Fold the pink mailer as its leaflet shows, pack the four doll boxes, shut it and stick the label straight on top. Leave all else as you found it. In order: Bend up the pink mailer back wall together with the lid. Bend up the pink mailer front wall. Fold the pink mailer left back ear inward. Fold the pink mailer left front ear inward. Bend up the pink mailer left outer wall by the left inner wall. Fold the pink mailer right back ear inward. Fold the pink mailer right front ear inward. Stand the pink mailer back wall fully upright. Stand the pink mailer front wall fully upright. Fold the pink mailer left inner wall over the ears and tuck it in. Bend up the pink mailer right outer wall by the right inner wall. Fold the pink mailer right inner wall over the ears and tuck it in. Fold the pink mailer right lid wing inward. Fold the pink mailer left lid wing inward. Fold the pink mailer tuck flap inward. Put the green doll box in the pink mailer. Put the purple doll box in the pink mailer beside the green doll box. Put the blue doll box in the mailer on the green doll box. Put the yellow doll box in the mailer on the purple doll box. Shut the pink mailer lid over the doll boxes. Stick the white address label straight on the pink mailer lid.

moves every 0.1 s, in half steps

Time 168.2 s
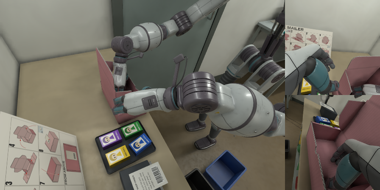C549 R482664391500600500482500402056t522520653i530596654m505596654e566611494 L494607340469576557588501547041t521473653i530411655m506411655e639616324

L504418526458500476500t500499500i500502500m500502500
L489426531459500478500t500497500i500503500m500502500
L468442543463500478500t500502501i500499501
L450454553466500481500t500499500i500501500
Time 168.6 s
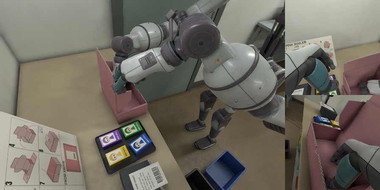C549 R483664391500600500482500402055t521520653i530596654m505596654e566611494 L493591347484594529588501548036t521470653i530414655m506413654e617599322

L436462561465502484500t500501500m500501500
Rt501500500 L431468565465502484500t500499500m500502500
L430470565466500486500
L434474561469500487500
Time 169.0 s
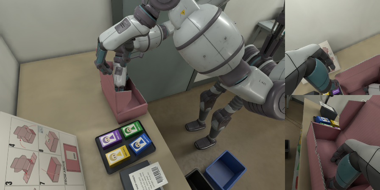C549 R483664391500600500482500402056t521520653i530596654m505596654e566611494 L481585358494600507588502547034t521469653i530415654m506415654e601588329

L459484536481500490500
L484496513
L498504496e502496495
L500502494501500502500
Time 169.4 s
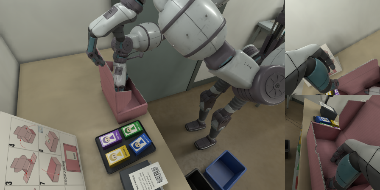C549 R483664391500600500482500402055t521520653i530596654m505596654e566611494 L476583363498600499588502547034t521469653i530415654m506415654e593582334

hold
hold
Rt500501500
L496502502
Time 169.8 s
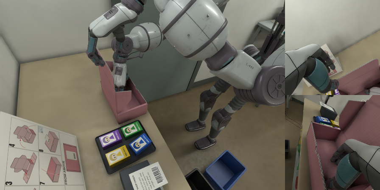C549 R482664391500600500482500402055t522520653i530596654m505596654e566610494 L476582363498600499588503547034t521469653i530415654m506415654e594582334

L496504502
hold
hold
hold
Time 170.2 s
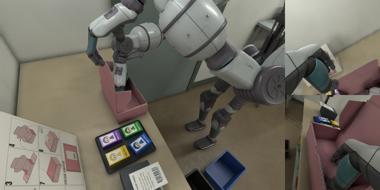C549 R483664391500600500482500402056t521520653i530596654m505596654e566610494 L476583363498600499588503547034t521469653i530415654m506415654e594582334

L496520500
Rt500500501 L494538500t500496500i500502500m500501500
L492550501t500499500i500501500
L493546503t500498500i500501500
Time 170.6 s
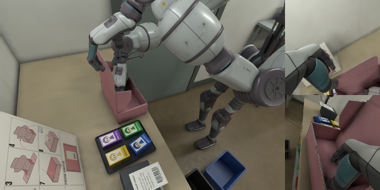C549 R483664391500600500482499402056t521520653i530596654m505596654e566610494 L475590363498600499588503547031t522467653i530416654m506416654e595585335

L493546503t500492498i500505499m500503499
L492542501501502497500t500499500i500502500m500502500
L494528500t500496499i500502500
L497512499500500500500t500504501i500499501
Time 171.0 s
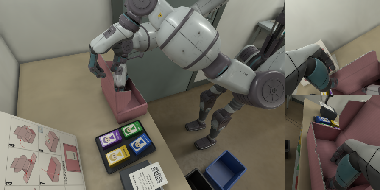C549 R483664391500600500482500402056t521520654i530596654m505596654e566610494 L474597364499600499589501546024t522463652i530418654m506418654e596588336

hold
L497502499t500502501i500501500m500501500
Lt500499500
Rt501500500 Lt501492498i500506498m500502499
Lt500497500i500503500m500502500
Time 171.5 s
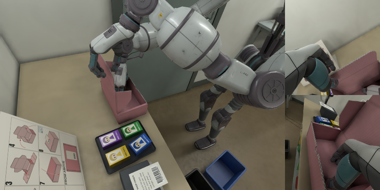C549 R483664391500600500482500402056t521520654i530596654m505596654e566610494 L474597364498600499588502547023t522463653i530420654m506419654e596588336

Lt500497500i500501500m500501500
Lt501488497i500507498m500504499
Lt499500500i500501500m500502500
Lt500497499i500502500m500501500
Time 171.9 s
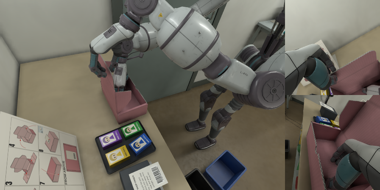C549 R483664391500600500482500402056t521520653i530596654m505596654e566610494 L474597364498600499588502547011t522455651i530426653m506422653e596588336

Lt500492498i500505499m500503499
Lt502481494i500512496m500506498
Lt499506502i500497501m500499501
Lt499510503
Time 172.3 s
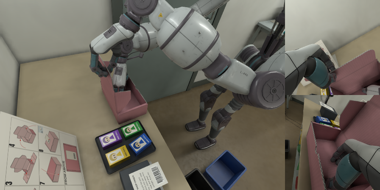C549 R483664391500600500482500402056t521520653i530596654m505596654e566610494 L474597364498600499588502547002t522450650i530429653m506426653e596588336

Lt500504501i500498501m500498501
Lt501492498i500506499m500503499
Lt500501501i500499501m500501500
Lt499503502i500500501m500503501
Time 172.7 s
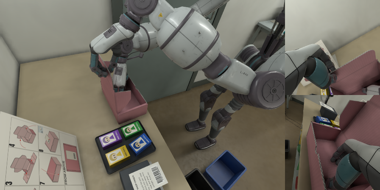C549 R482664391500600500482500402056t521520653i530596654m505596654e566610494 L474597364498600499588502547005t522452651i530428654m506425654e596588336

Lt500501500i501500500m500500501
Lt501489497i500508498m500504499
Lt500500501i500502500m500502500
Lt499503501i500498501m500501500
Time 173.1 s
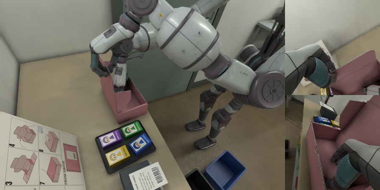C549 R482664391500600500482500402056t521520653i530596654m505596654e566610494 L474597364498600499588502547002t522451652i530430654m506427654e596588336

Lt500495498i500503498m500502499
Lt502482494i499512496m500507498
Rt500499499 Lt502485495i499510497m500506498
Lt503479491i499515494m500507497
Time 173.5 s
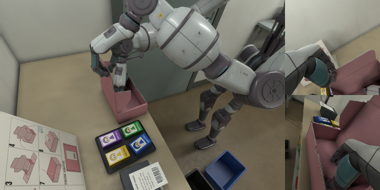C549 R482664391500600500482500402056t521520653i530596654m505596654e566610494 L474597364498600499588502547000t522449652i529431654m506430654e596588336

L498504501499500503500t503476489i500517492m500508496
L503504503493500514500t503475489
Rt500500501 L511506506485500526500i500517493
L514508507483500533500
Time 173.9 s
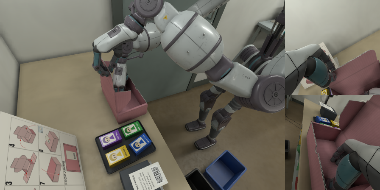C549 R482664391500600499482499402056t521519652i530596654m505596654e566611494 L475597364488599493587514546000t522449651i530432653m505430653e600592334

Rm501500500 L514510507481500534500e550536473
Rt500500501 L514514507481500534500
L511518506481500534500
Rt500500501 L511520506481500534500
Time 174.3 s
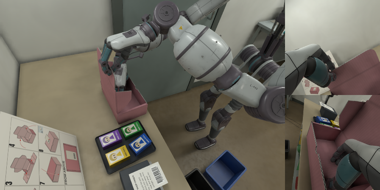C549 R483664391500600499482499402056t521520653i530596654m506596654e566611494 L477597365463591481580541543000t522448651i530431654m505430654e611599329

Rm499500500 L511524506481500534500t503478491i499519492m501509496
L509532505481500534500
L506538504481500534500e548538496
L506544504481500534500t503478490i498519492e545536499
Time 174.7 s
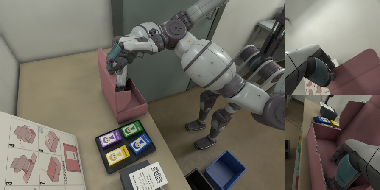C549 R483664391499600499482499402055t520521653i530596654m505596654e566610494 L480599366441575469566566536000t522446651i531429654m505428654e620607328

Rt502499500 L503550503481500532500
L498556501481500532500
Rt503498501 L497554499481500532500
L497550499481502534500
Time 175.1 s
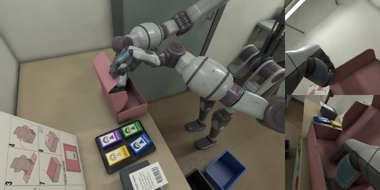C549 R483664391500600500482500402055t521520653i530596654m505596654e566611494 L481605367425553460547585525000t521446651i529430654m505429654e629615330

L495548498481500534500e516520513
L492554497481500534500e504514516
L487554495483500533500e493510520
L482558492484500530500
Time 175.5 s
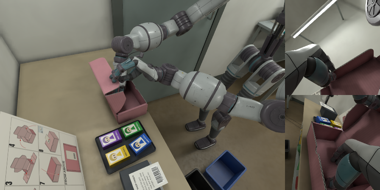C549 R483664391499600500482499402055t521520654i530596654m505596654e566611494 L480612366415526455523597513000t521447651i529430654m505429654e630618333

L478558489483500528500
L476556488483500526500t504476489i501518493m501508497
L473550487486500523500
L479536491493500514500
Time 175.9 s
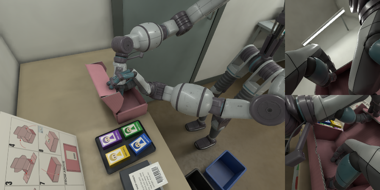C549 R483664391499600500482499402056t521520654i530596654m505596654e566611494 L476621364412501453501600501000t522449652i531430654m506430654e623618340

Rt502499500 L490520497t502480492i499514495m500506498
L500506504504500494500t500493497i499505498m500502499
L505500507504500490500t500499500i499500500m499500500
Rt502499500 L507496506504500490500t500500499i500499500m500499500
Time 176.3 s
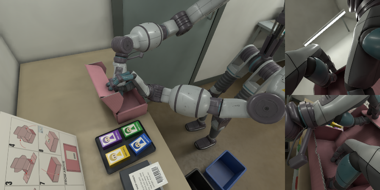C549 R483664391499600500482499402056t521520653i530596654m505596654e566611494 L476621364412501453501600501001t522451652i530429654m506429654e623618341

L507494506504500490500
L506492504504500490500t500499499
L506494504503500492500t500501500i500499500m500499500
L506494504503500492500t500506500i500495499m500494499
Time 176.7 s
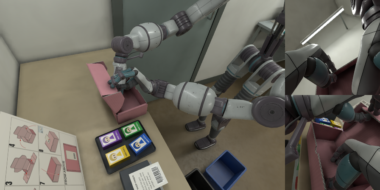C549 R482664391499600499482499402056t522520653i530596654m505596654e566611494 L478619366412508454507600504004t522451652i530427655m506427654e627619338

L507492506505500491500t500506501i500497500m500496500
L509488505506498489500t500507501i500494500m500494500
L511486506505498487500t500506501i500495500m500495501
Rt501499500 L513482505507500486500t500508501i499492500m500491501
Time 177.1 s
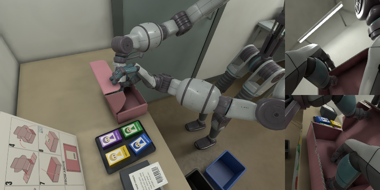C549 R482664391499600499482499402056t522520653i530596654m505596654e566611494 L480616367413517453515599508019t522459653i530420654m506420654e630620336

L514480507507500486500t500504501i499496500m501495501
L514480507507500486500t500506500i499494500m500495500
L515478509509500485500i500499500m500500499
L522472512510500483500t500507500i500497500m500497500e514498488
